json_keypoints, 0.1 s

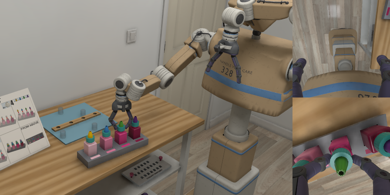R 493 -357 122, 0 0 -100, -88 47 0, 33, tips 0 -25 146, 0 25 146. L 283 19 469, 0 0 -100, 0 -100 0, 126, tips 0 75 146, 0 -74 147. Base. Camera 1457 680 973, -66 -61 -44, -70 71 7
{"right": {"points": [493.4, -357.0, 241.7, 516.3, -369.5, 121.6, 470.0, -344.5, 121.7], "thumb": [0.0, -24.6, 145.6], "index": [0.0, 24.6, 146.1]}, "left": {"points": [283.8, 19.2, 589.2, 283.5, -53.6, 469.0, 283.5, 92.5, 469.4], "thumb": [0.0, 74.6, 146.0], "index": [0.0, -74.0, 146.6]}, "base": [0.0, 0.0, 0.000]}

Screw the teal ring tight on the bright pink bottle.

{"right": {"points": [493.6, -357.2, 242.0, 510.0, -366.1, 122.0, 476.5, -348.0, 122.1], "thumb": [0.0, -14.6, 142.6], "index": [0.0, 9.7, 141.1]}, "left": {"points": [283.8, 19.2, 589.1, 283.5, -53.6, 468.9, 283.5, 92.5, 469.3]}, "base": [-0.1, 0.0, 0.000]}
